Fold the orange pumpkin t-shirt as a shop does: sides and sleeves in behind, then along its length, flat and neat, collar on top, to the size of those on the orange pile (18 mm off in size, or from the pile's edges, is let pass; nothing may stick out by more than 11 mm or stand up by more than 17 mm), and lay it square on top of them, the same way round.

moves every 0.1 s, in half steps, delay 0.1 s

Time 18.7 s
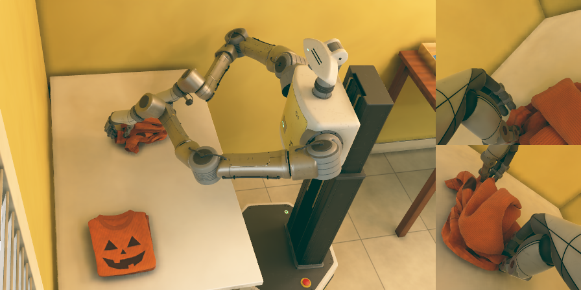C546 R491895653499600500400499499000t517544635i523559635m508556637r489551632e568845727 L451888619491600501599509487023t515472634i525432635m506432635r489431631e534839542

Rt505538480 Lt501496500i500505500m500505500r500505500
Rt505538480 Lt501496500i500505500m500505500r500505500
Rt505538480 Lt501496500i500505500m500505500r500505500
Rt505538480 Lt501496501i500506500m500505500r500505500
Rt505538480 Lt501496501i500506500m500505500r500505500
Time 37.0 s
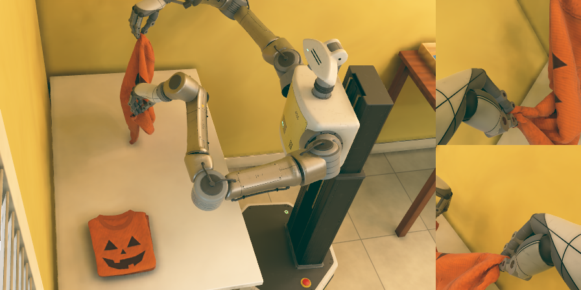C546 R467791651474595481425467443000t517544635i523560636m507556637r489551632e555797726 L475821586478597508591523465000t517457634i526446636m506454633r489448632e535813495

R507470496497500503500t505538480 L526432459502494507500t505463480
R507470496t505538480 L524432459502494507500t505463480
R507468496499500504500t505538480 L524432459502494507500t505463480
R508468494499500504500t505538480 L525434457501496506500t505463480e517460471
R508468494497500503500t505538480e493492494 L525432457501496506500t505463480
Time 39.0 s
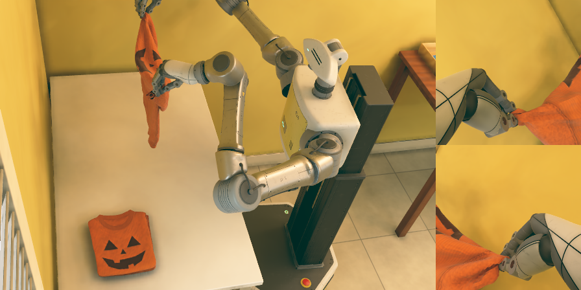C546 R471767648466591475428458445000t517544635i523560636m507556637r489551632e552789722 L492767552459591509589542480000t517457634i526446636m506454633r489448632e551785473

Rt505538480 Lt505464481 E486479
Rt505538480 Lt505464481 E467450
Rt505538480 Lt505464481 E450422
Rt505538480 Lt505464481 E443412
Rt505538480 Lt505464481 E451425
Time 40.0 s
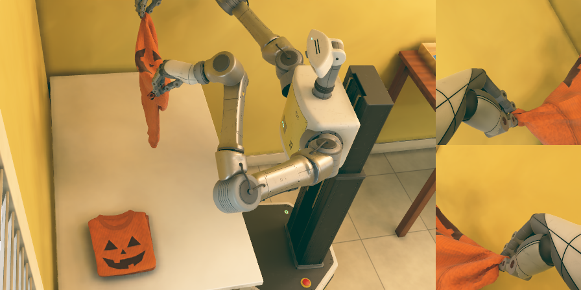C546 R471767647466591475428458445000t517544635i523560636m508556637r489551632e552789722 L492767552459591509589542480000t517457634i526446636m506454633r489448632e551785473

Rt505538480 Lt505464481
Rt505538480 Lt505464481
Rt505538480 Lt505464481
Rt505538480 Lt505464481 B499500500
Rt505538480 Lt505464481 B494500500
Rt505538480 Lt505464481 B483499500
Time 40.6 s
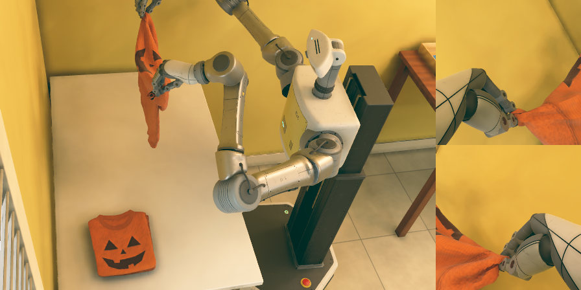C546 R471767647466591475428458445000t517544635i523560636m508556637r489551632e552789722 L492767552459591509589542480000t517457634i526446636m506454633r489448632e551785473

Rt505538480 Lt505464481 B470498500
Rt505538480 Lt505464481 B458497500
Rt505538480 Lt505464481 B448496500
Rt505538480 Lt505464481 B441495500
Rt505538480 Lt505464481 B436495500
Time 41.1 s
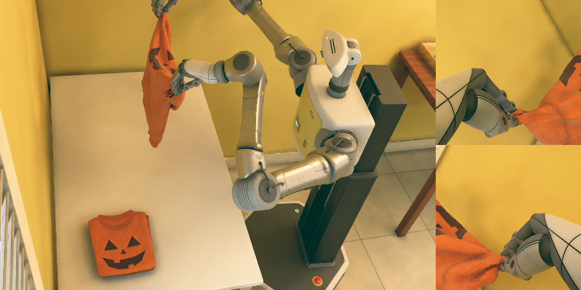C546 R488766651466591475428458445000t517544635i523560636m507556637r489551632e570789726 L509766555459591509589542480000t517457634i526446636m506454633r489448632e568785476

Rt505538480 Lt505464481 B435495499
Rt505538480 Lt505464481 B434496499
Rt505538480 Lt505464481 B438496500
Rt505538480 Lt505464481 B442496500
Rt505538480 Lt505464481 B450496500
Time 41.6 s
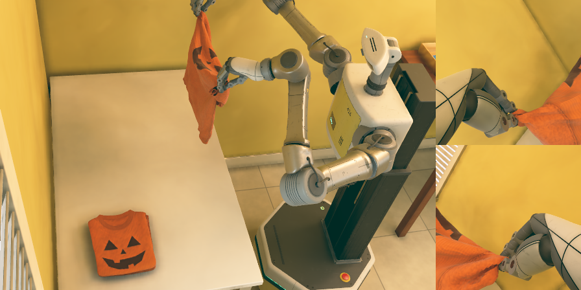C546 R521766658466591475428458445000t517544635i523560636m507556637r489551632e602789733 L543767563459591509589542480000t517457634i526446636m506454633r489448632e601785483

Rt505538480 Lt505464481 B460497500
Rt505538480 Lt505464481 B471498500
Rt505538480 Lt505464481 B483499499
Rt505538480 Lt505464481
Rt505538480 Lt505464481
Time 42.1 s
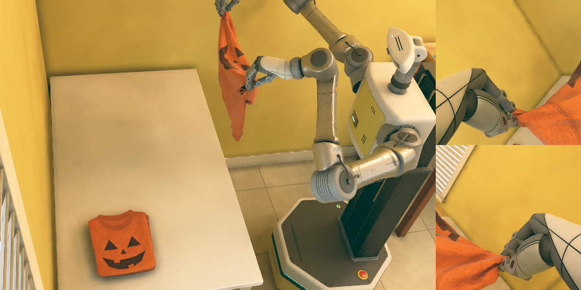C546 R540766663466591475428458445000t517544635i523560636m507556637r489551632e621790737 L561767567459591509589542480000t517457634i526446636m506454633r489448632e619786488

Rt505538480 L500500498t505464481
Rt505538480 Lt505464481
Rt505538480 Lt505464481
Rt505538480 Lt505464481
Rt505538480 Lt505464481
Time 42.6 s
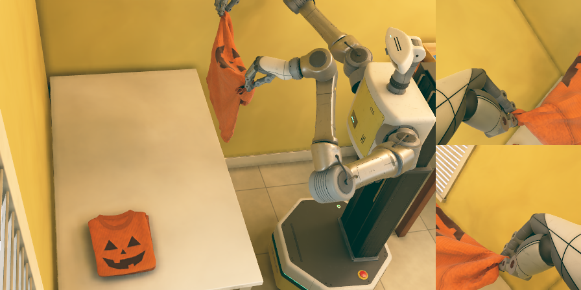C546 R540767663466591475428458445000t517544635i523560636m507556637r489551632e621789737 L561767567459591509589542480000t517457634i526446636m506454633r489448632e619785488

Rt505538480 Lt505464481
Rt505538480 Lt505464481
Rt505538480 Lt505464481
Rt505538480 Lt505464481
R508502502t505538480 L508502502t505464481
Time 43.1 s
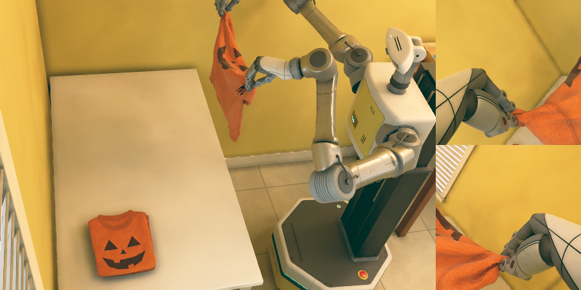C546 R540767662466591475428458445000t517544635i523560636m507556637r489551632e621789737 L561767567459591509589542480000t517457634i526446636m506454633r489448632e619785488

R514512507502502498500t505538480 L514512505500500498500t505464481
R523526517502504496500t505538480 L523526513500500496500t505464481
R531538525502506496500t505538480 L533540521500500494500t505464481
R537548531504506496500t505538480 L539548526498500494500t505464481
R537550531504506494500t505538480 L539552526498500494500t505464481
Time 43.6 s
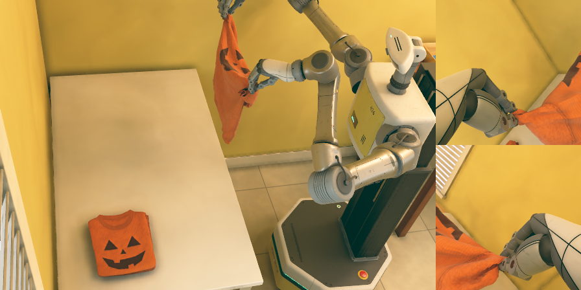C546 R544772666467592477425460447000t517544635i523560636m507556637r489551632e628790742 L565772570461592509590540480000t517457634i526446636m506454633r489448632e619787488

R535552529504506492500t505538480 L535554525500500492500t505464481
R529554525504506494500t505538480 L531554521500500492500t505464481
R525556521504506494500t505538480 L527554517498500492500t505464481
R521554517504506494500t505538480 L521556513498500492500t505464481
R515556513504506494500t505538480 L512556510500498492500t505464481
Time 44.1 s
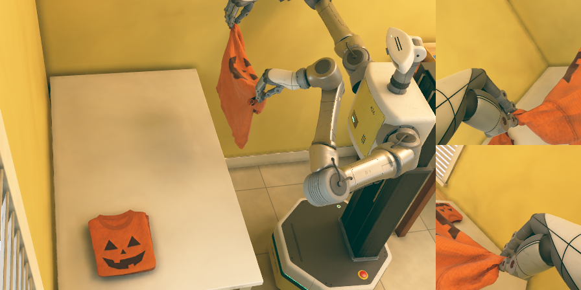C546 R552787674471594482421466450000t517544635i523560636m507556637r489551632e644789749 L573787577467594507592534479000t517457634i526446636m506454633r489448632e616792490

R506558510506504494500t505538480 L506558508500498494500t505464481
R502558508506502492500t505538480 L504560506500500494500t505464481
R502560504504502492500t505538480 L502560504498500492500t505464481
R502560504504502494500t505538480 L502560504498498492500t505464481
R504560506504502496500t505538480 L504560504500498494500t505464481
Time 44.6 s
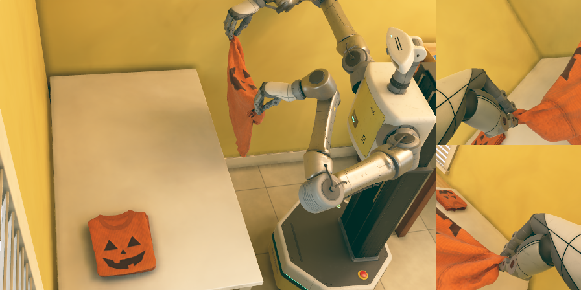C546 R553803677477596486417473452000t517544635i523560636m507556637r489551632e651788751 L575803579473596506594528480000t517457634i526446636m506454633r489448632e615801490

R504560506504502496500t505538480 L504562504500498494500t505464481
R504560504504502494500t505538480 L504564502498498492500t505464481
R502562502502502494500t505538480 L502562502498498494500t505464481
R500564504502502494500t505538480e494518502 L500564502500498494500t505464481
R502564504504500494500t505538480 L502566504500498494500t505464481
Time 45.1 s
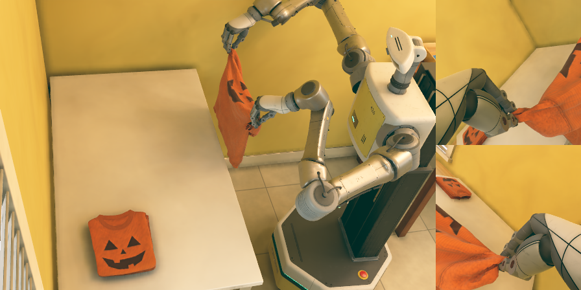C546 R553820678481598489415478452000t517544635i523560636m507556637r489551632e652790752 L575820580479598504596522481000t517457634i526446636m506454633r489448632e614811491

R502564502504500496500t505538480 L502566502500498494500t505464481
R502566502504502496500t505538480 L502566500498500494500t505464481
R502568500504502494500t505538480 L502568500498500492500t505464481
R504568500504502494500t505538480 L502568502500498492500t505464481e508538498
R502570500504502494500t505538480 L502570502500498494500t505464481
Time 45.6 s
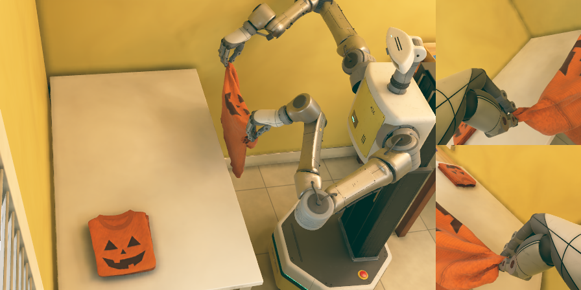C546 R553838680486599492413484453000t517544635i523560636m507556637r489551632e650797753 L575838581485599503597515482000t517456634i526445636m506454633r489448632e615823491

R502566500504502496500t505538480 L502566500500498494500t505464481
R502562500504502496500t505538480 L502562500500498494500t505464481
R502552498504502496500t505538480 L502554498t505464481
R502538498t505538480 L502540498500500498500t505464481
R504524498502500498500t505538480 L502526498500500498500t505464481
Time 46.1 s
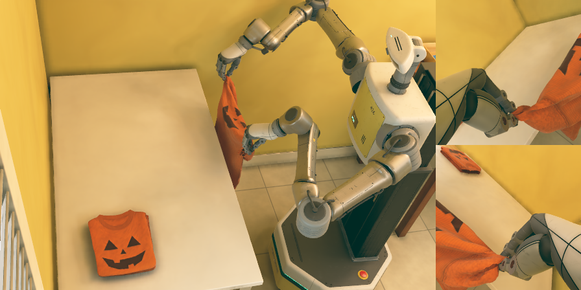C546 R553856680491599496412490454000t517544635i523560636m507556637r489551632e647807753 L575855582490599502598510484000t517456634i526445636m506454633r489448632e618833491

Rt505538480 Lt505464481
Rt505538480 Lt505464481
Rt505538480 Lt505464481
Rt505538480 Lt505464481
Rt505538480 Lt505464481 E500503
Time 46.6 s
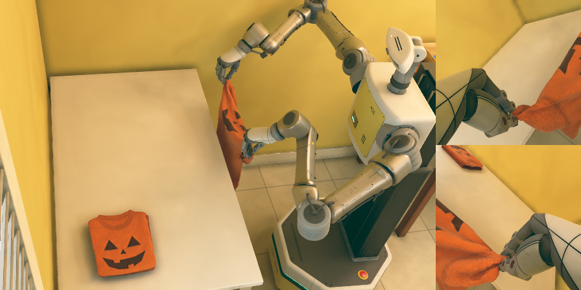C546 R554859680492600496412491454000t517544635i523560636m507556637r489551632e647809753 L575859582491600502598509484000t517456634i526445636m506454633r489448632e619835491

Rt505538480 Lt505464481 E500521
R502498498t505538480 Lt505464481 E500545
Rt505538480 Lt505464481 E500561
Rt505538480 Lt505464481 E500554
Rt505538480 Lt505464481
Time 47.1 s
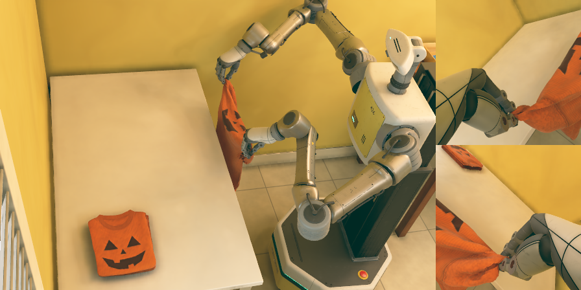C546 R553859680492600496412491454000t517544635i523560636m507556637r489551632e646809753 L575859582491600502598509484000t517456634i526445636m506454633r489448632e619835491

Rt505538480 Lt505464481
Rt505538480 Lt505464481
Rt505538480 Lt505464481
Rt505538480 Lt505464481
Rt505538480 Lt505464481
Rt505538480 Lt505464481
R500502500t505538480 L500504498t505464481
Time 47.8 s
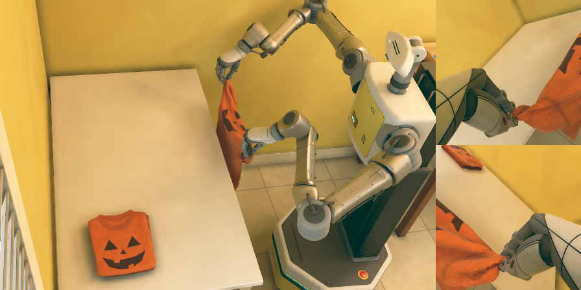C546 R553859680492600496412491454000t517544635i523560636m507556637r489551632e646809753 L575859582491600502598509484000t517456634i526445636m506454633r489448632e619835491

R496512500500500498500t505538480 L496514496500498498500t505464481
R490526498t505538480 L490526494t505464481
R482536497502500496500t505538480 L484536491498498496500t505464481
R478542495t505538480 L480544489498496496500t505464481
R474540497502500498500t505538480 L476544491500496496500t505464481
